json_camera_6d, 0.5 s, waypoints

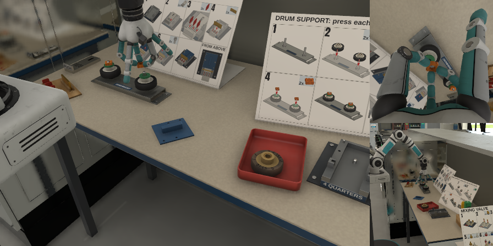R -136 -183 1009, 7 80 60, -81 -30 50, 22, tips 0 -18 133, 102 -33 139, 11 15 133, -12 15 133, -103 -34 137. Camera 1402, -6 -81 -58
{"arm": {"position": [-0.136, -0.183, 1.009], "rotation": [-0.577, 0.523, -0.628, -0.814, -0.301, 0.497], "gripper": 0.022, "thumb": [0.000, -0.018, 0.133], "index": [0.102, -0.033, 0.139], "middle": [0.011, 0.015, 0.133], "ring": [-0.012, 0.015, 0.133], "little": [-0.103, -0.034, 0.137]}}

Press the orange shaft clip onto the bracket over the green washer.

{"arm": {"position": [-0.131, -0.177, 1.036], "rotation": [-0.579, 0.500, -0.645, -0.814, -0.298, 0.499], "gripper": 0.007, "thumb": [0.000, -0.006, 0.124], "index": [0.094, -0.031, 0.142], "middle": [0.004, 0.005, 0.125], "ring": [-0.004, 0.005, 0.124], "little": [-0.094, -0.031, 0.143]}}
